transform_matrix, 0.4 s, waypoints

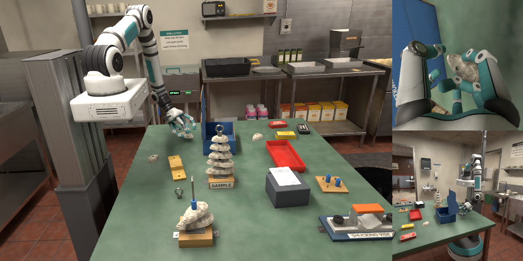R 305 351 51, 54 -35 -77, -20 83 -52, 49, tips 0 -49 146, 26 -10 148, -12 -17 93, -17 22 148, -47 -15 147. Base. Camera 420 -933 633, -4 91 -41, 100 2 -5
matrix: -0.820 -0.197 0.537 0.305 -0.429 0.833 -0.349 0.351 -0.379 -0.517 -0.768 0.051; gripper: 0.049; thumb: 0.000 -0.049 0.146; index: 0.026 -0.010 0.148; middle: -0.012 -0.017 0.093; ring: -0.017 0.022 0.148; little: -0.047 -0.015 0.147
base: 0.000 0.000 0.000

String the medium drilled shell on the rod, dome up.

matrix: -0.895 0.005 0.446 0.312 -0.228 0.854 -0.468 0.311 -0.383 -0.520 -0.763 0.210; gripper: 0.034; thumb: 0.000 -0.049 0.147; index: 0.017 -0.004 0.144; middle: -0.012 -0.016 0.093; ring: -0.009 0.014 0.143; little: -0.047 -0.016 0.147
